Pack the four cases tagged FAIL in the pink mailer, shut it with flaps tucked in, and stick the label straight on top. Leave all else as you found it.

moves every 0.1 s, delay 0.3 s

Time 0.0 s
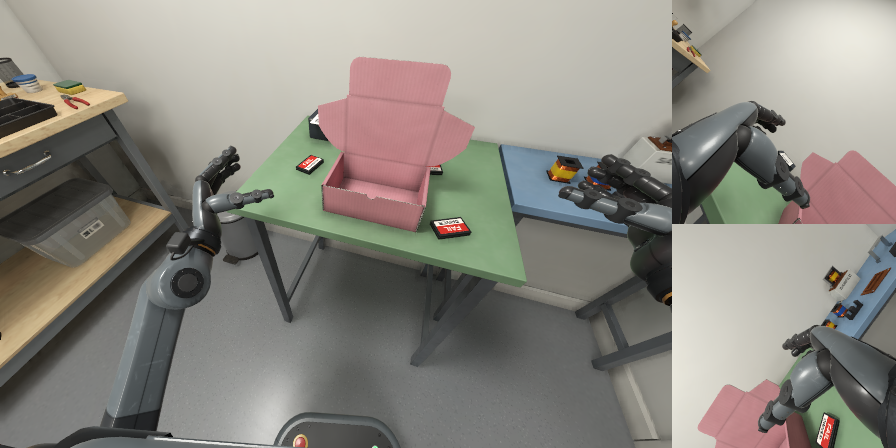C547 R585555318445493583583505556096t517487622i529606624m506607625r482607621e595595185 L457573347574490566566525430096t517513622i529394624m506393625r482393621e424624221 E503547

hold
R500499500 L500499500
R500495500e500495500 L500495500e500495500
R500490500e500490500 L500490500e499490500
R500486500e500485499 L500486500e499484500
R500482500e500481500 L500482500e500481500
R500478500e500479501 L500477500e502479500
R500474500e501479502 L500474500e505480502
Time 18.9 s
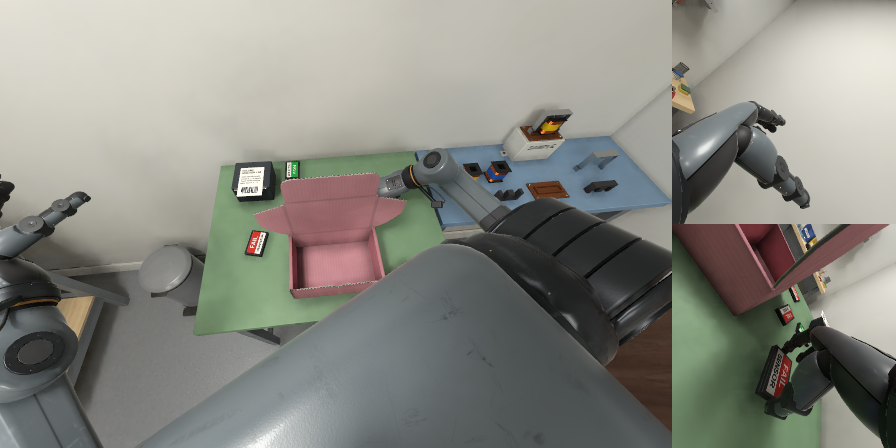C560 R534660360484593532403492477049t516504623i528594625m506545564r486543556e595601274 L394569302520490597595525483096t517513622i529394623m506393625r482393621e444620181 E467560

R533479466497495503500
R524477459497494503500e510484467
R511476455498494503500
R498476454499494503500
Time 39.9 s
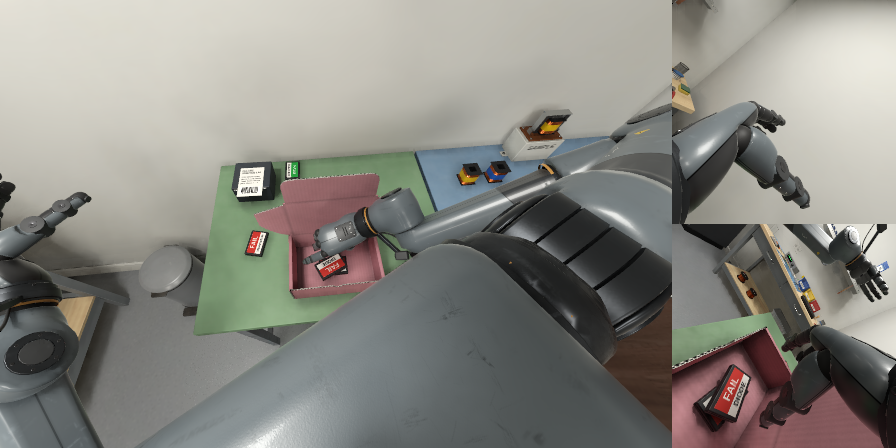C560 R490637310465592520411474463069t517488622i529603625m506543570r487540562e603554305 L394569302520490597595525483096t517513622i529394623m506393625r482393621e444620181 E467560

R489447509486508507500r500500501e504484490
R490449515485507504500m500500501r500500501e501482496
R490448520484506502500e495480502
R491450525484505499500e493479506
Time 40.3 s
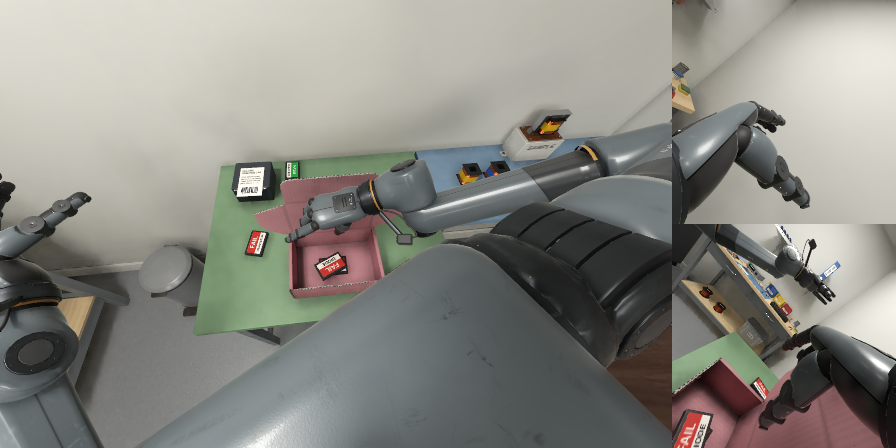C560 R485611313455589506412457483068t517489622i529604624m506544575r487540566e606546300 L394569302520490597595525483096t517513622i529394623m506393625r482393621e444620182 E467560

R493451528484504497500e492483508
R495452532484503495500e490484511
R497453534484503493500
R500454535484504491500
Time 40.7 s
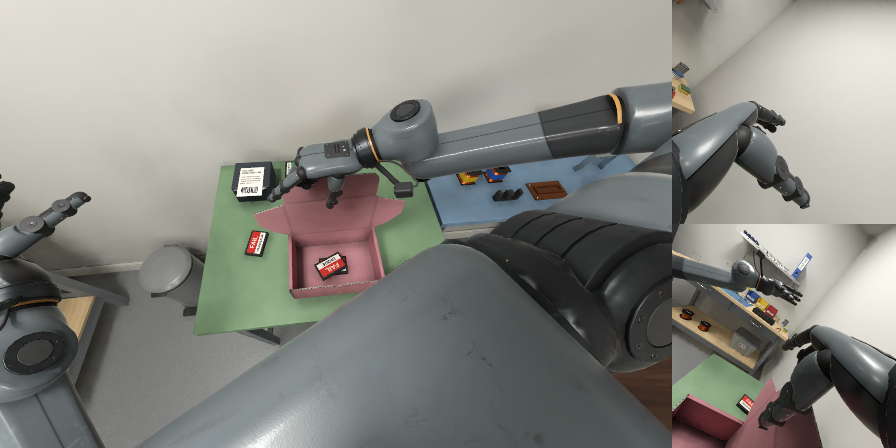C560 R482591323458590487410457499068t517489622i529604624m506544575r487540567e603537302 L394569302520490597595525483096t517513622i529394623m506393625r482393621e444620182 E467560

R503456534485505491500
R507456534486507491500
R510458533486507490500
R512464529488507491500
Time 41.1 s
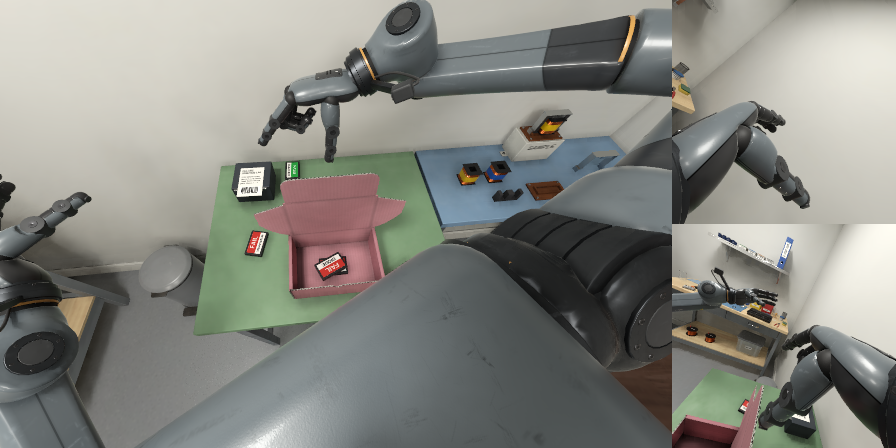C560 R483572337468589469405470513068t517489622i529604624m506544575r487540567e597529307 L394569302520490598595525483096t517513622i529394623m506393625r482393621e444620182 E467560

R511471523491506493500
R506484512495503496500
R502494504
hold
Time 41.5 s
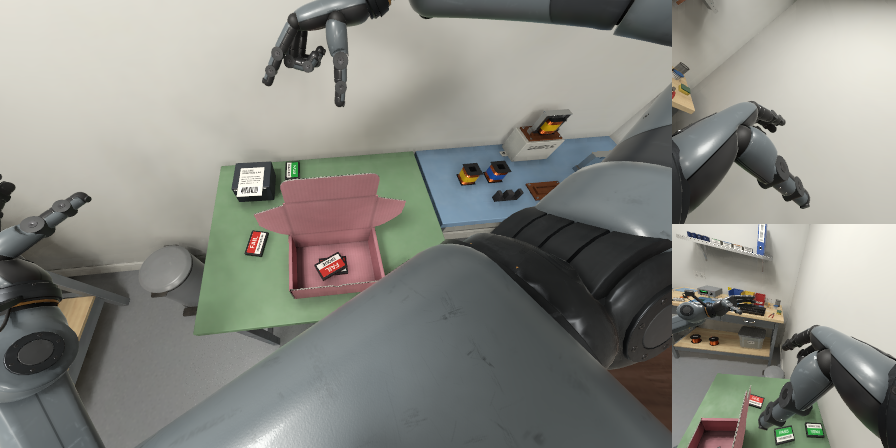C560 R488557348475587457405485526068t517489622i529604624m506544575r487540567e592524310 L394569302520490598595525483096t517513622i529394623m506393625r482393621e444620182 E467560

hold
hold
hold
R500501500
R500501500
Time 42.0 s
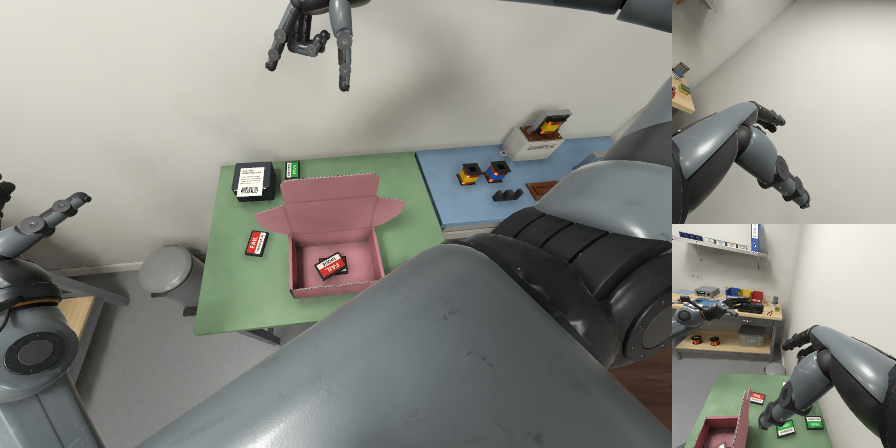C560 R488557348475587457404485526068t517489622i529604624m506544575r487540567e591523311 L394569302520490598595525483096t517513622i529394623m506393625r482393621e444620182 E467560

R500501500
hold
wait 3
B500500494
B499500480
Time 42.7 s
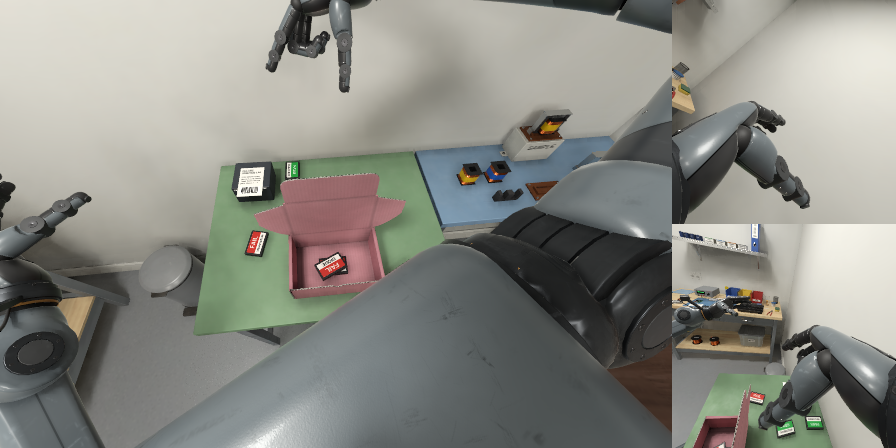C560 R488557348475587457404485526068t517489622i529604624m506544575r487540567e591523311 L394569302520490598595525483096t517513622i529394623m506393625r482393621e444620182 E467560

B498500463
R503500500 L502499501 B497500448
B497500437
R503499500500501500500 L503499501 B496500430
R501499500 B496500427
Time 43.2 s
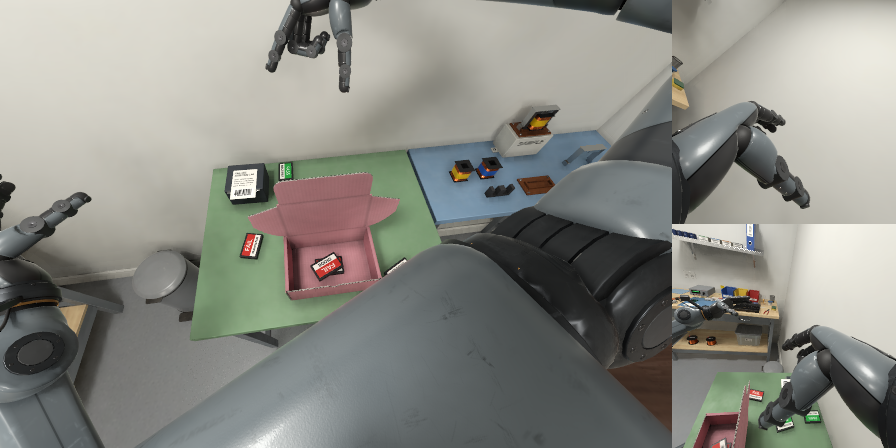C560 R488558348475587457404486526068t517489622i529604624m506544575r487540567e594523308 L394569302520490597595525483096t517513622i529394623m506393625r482393621e444620183 E467560

B496500428
B496500435
B497500445
R499500500 B498500457
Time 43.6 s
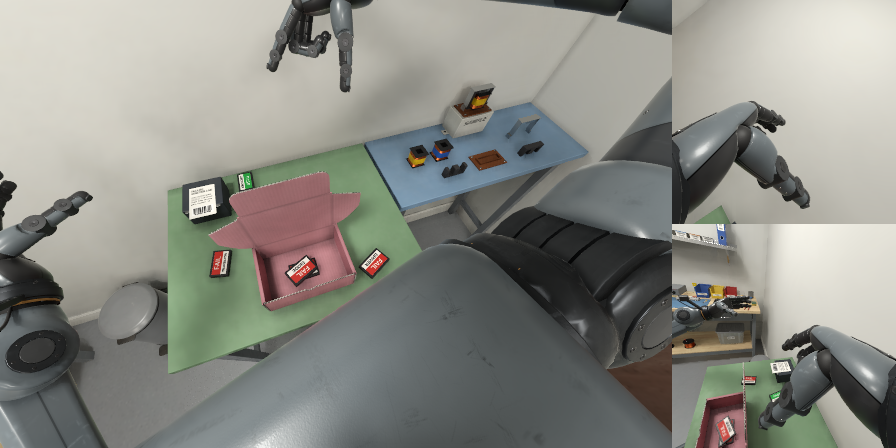C560 R488557348475587457405486526068t517489622i529604624m506544575r487540567e592524310 L394569303520490598595525483096t517513622i529394623m506393625r482393621e444620182 E467560

B498500472
R497501500 L498501499 B498500489
R497500499 B493500499
R498500499500499500500 L498500498 B481500500
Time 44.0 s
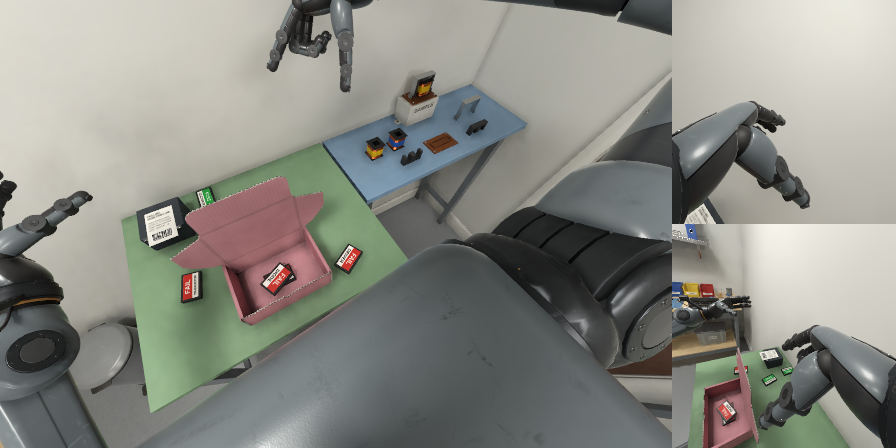C560 R488557348475587457405485526068t517489622i529604624m506544575r487540567e592523310 L394569303520490598595525483096t517513622i529394623m506393625r482393621e444620183 E467560

B467500497
R504497494 B454500494
B445500492
B440501491
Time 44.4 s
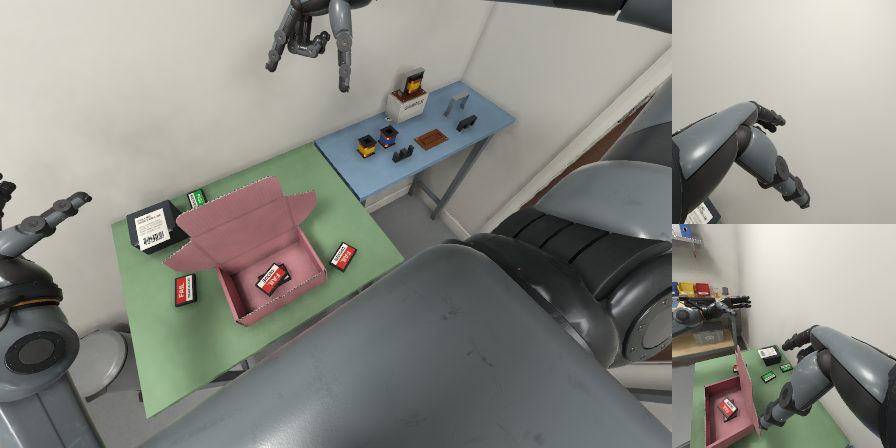C560 R488558348476587456404486526068t517489622i529604624m506544575r487540567e594523307 L395570302520491598595524483096t517513622i529394623m506393625r482393621e447620178 E467560

B439501491
B440501493
B445500496
B453500496
